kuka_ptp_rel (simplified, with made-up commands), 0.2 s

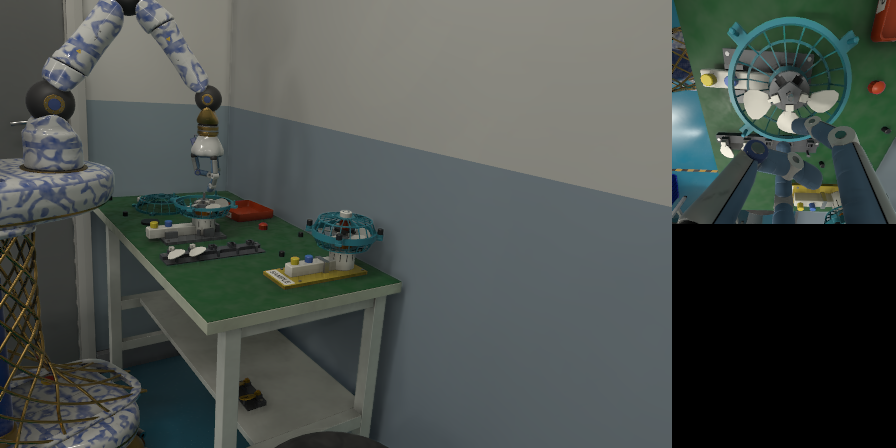R joints 19 28 -18 119 15 35 -2, 388 -223 165, 1 0 -100, 69 -72 1, 29, tips 0 28 102, 17 8 146, -17 9 146. Torso joints 570. Base. Camera -667 -1376 509, 81 53 -27, 57 -82 9

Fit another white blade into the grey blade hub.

PTP_REL {A1 2.04, A2 0.73, A3 -5.22, A4 3.12, A5 5.14, A6 -2.31, A7 10.80}
GRIP(28.5)
